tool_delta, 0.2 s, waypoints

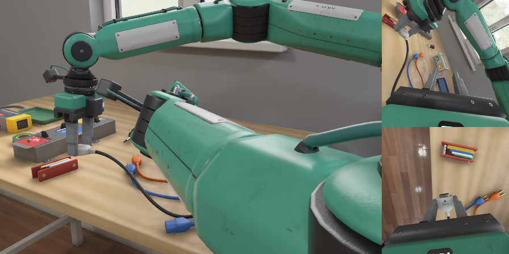R -240 288 760, -9 99 -5, 34 8 94, 39. L -50 181 650, -9 19 98, 64 -74 20, 38. Camera 392, 0 30 95, 100 0 0

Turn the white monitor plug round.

R456508449509497488490 L513479546513534459500
